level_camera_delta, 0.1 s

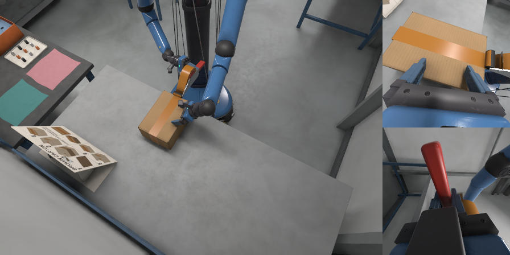R -26 1134 902, 78 -5 -63, 11 -97 21, 26. L -123 1106 605, -67 70 25, 35 0 94, 94. Base. Camera 1239, -4 90 43, 100 5 0

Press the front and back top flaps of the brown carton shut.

R500521496493500504474 L500503499500500500500
